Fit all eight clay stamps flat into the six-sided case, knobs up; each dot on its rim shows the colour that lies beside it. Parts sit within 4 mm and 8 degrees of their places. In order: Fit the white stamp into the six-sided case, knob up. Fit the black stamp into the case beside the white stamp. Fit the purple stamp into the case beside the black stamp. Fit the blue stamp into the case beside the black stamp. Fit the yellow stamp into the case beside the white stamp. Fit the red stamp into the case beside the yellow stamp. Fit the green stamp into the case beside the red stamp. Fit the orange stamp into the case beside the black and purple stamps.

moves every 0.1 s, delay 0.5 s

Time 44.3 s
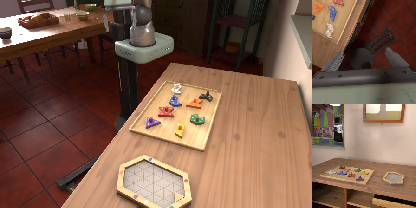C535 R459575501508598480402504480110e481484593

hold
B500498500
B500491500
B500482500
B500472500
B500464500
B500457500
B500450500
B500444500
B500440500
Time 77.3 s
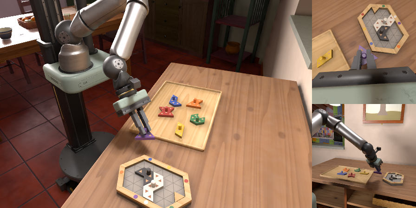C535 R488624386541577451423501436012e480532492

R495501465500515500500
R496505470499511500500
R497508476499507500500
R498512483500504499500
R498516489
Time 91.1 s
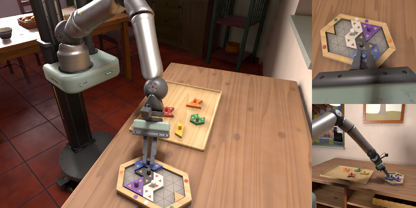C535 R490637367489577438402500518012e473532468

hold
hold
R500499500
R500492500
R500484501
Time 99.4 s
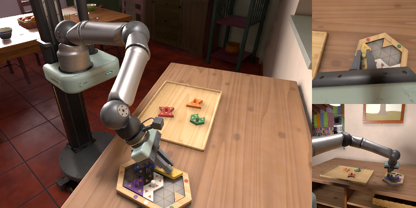C535 R507634360564576487480500402012e478565455

R500505500
R500505500
R499505500e501506500
R499504500e501507499
R500503501
hold
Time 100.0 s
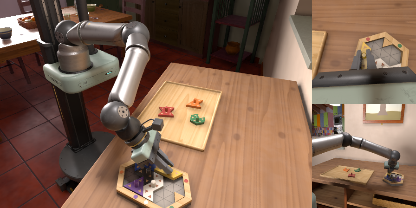C535 R507635360564576487480500402012e478566455

hold
hold
hold
R500500499500499500512
hold
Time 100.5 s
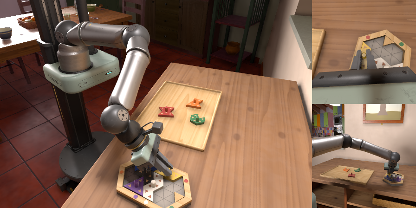C535 R507638360564576487480500402012e479568455

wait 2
R500499500
R500492501
R500484501e499485503
R500481504e498478503
R500482508e500478508
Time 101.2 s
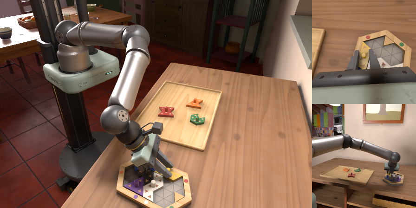C535 R507638360564576488480500402024e478568454

R500486516500499500500e505485514
R499489523500498500512
R499493530500496500500
R500497535500495500500
R500499542500494500500
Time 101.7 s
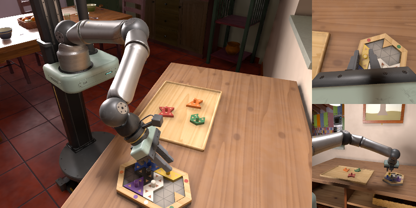C535 R507631362564575487480500402024e478563455

R499500549500493501500
R499500552501492501500
R499501552501492501500
R499501551500492500500e506490535
R499500552500492500500e505493536
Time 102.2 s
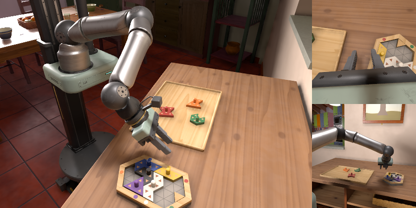C535 R507627377565575491486500401036e482555466

R499500551500492501500
R499500551500492501500
R499502549501493500500
R499504545501493500500
R499507540500494501500
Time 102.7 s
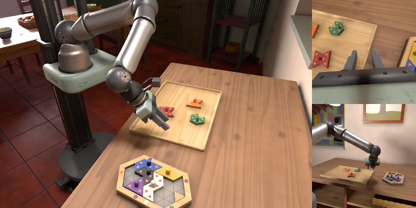C535 R506627406565576500501500400036e487548485

R499509535500495501500e500502525
R500510527
R500509518
R499505509
R500502503
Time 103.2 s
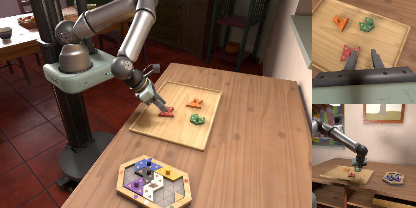C535 R506628432564576509514500401036e487543504

hold
hold
R503505500
R506510501
R507513501
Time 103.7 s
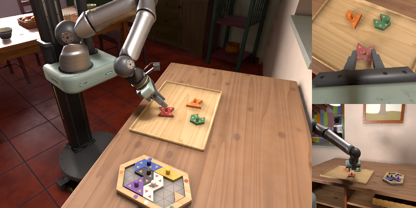C535 R505632443564576511517500402036e487544513

R507512501
R506511501
R504509501
R502505500
hold
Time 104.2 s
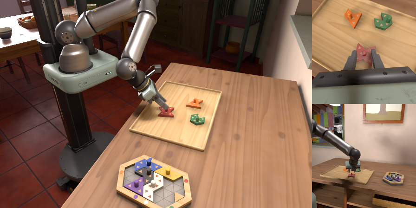C535 R507635443563576511518500402036e488545513

hold
R500500501500499500464
hold
hold
hold
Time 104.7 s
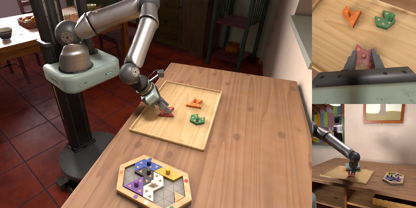C535 R509640444563576511517500402036e489549513

R500498500
R500493500
R500485500
R500477500
R500478499e495488506
R500489499
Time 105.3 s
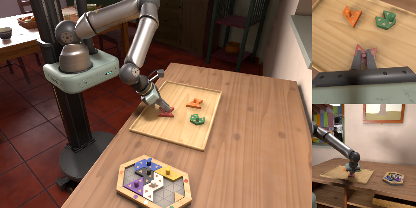C535 R509640444563576512518500402012e489549513

R501497500
hold
R500500500
hold
hold
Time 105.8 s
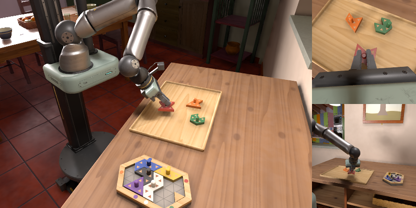C535 R509631444563577512518500402012e487543515

R499501500
hold
hold
hold
R500492497
R500485493500501500500
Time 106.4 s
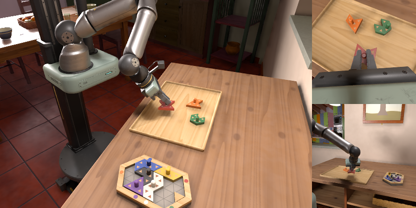C535 R510631444563576512518500402012e487543515

R500485487500503500500
R501489480500505500500
R501492472500509499500
R501495467500514499500
R501498465500517500500
R501500464500518500500
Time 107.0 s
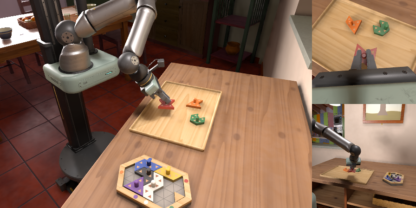C535 R509628442563576511518500402012e486541515

R500500463500518500500e504508491
R500500463500518500500
R501500463499518500500
R500500463499518500500
R500499464500518500500
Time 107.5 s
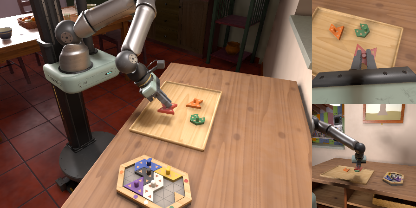C535 R510624427565576498497500400012e486540508

R500499463500519500500
R500500463499519500500
R500500464499518500500
R500500464500518500500e503511488
R500500463500518500500
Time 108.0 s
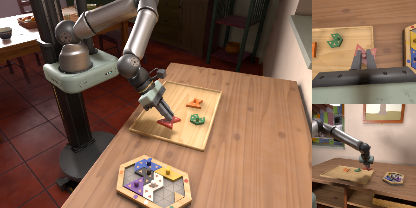C535 R510624406560576477464500407012e487544502

R500499463499518500500
R499499464500518500500
R500500465500518500500e497502479
R500500464500518500500e495500477
R500499465500517500500
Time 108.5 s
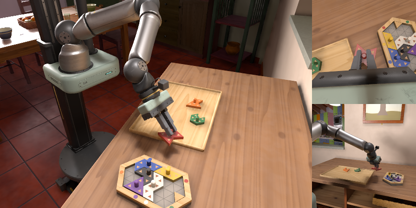C535 R510624386549576457434500425012e489548496

R500501466500516500500
R500505469499513500500e497512477
R500508473499509500500e496511476
R500512480e497513481
R500517487500502500500e498514486
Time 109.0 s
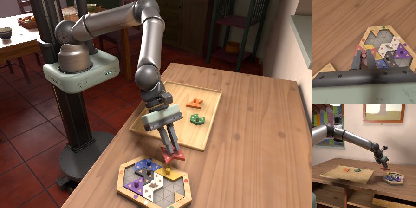C535 R509624366531577444412500452012e488551485

R500518494
R500516498
R500509500
hold
hold
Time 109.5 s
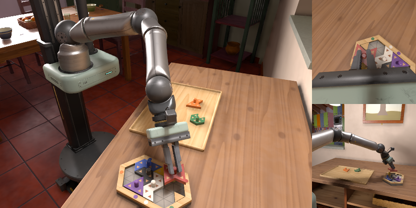C535 R509628350519576438404499471012e486559473

hold
hold
hold
hold
R500499501
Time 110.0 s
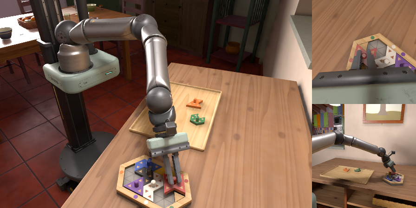C535 R509634348518576438404500472012e486563470

hold
R500499500
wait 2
R500501500
R500503499
R500504499
R500505500
R500506501
R500506500
R500504500
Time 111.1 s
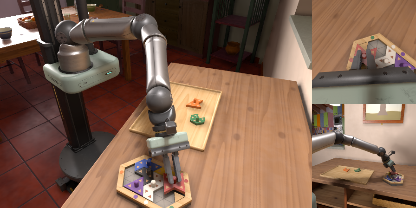C535 R509634348518576438404500471012e486563470

R500502500
hold
R500501500
hold
hold
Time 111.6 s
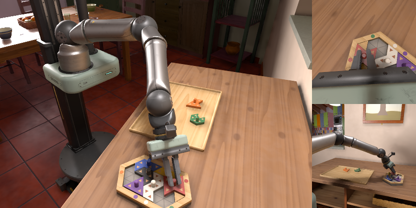C535 R509637348518576438404499471012e486565470

R500500500500500500512
hold
R500498500
R500491500
R500484501
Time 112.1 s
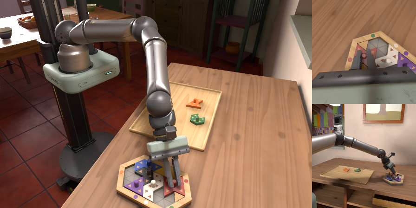C535 R509638348518576438404500471012e486565470

R501481505
R503482509
R505486515500499500500
R506490520500498500512
R510494527500498500500
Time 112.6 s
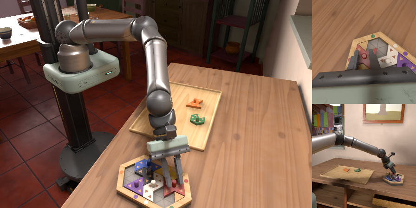C535 R509636348518576438404500472024e486564470

R512497534500497500500
R514499541499496500500
R515500546499496500500
R516500549499496500500
R516500549500496499500
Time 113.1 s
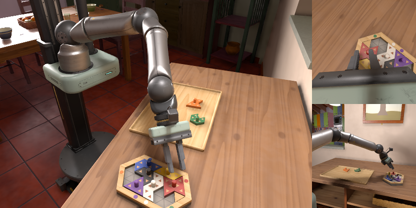C535 R511628354519576438405500470035e487558477

R516500549500495499500
R517500549500495500500
R517500549499496500500
R516501548499496500500
R515502547500495500500
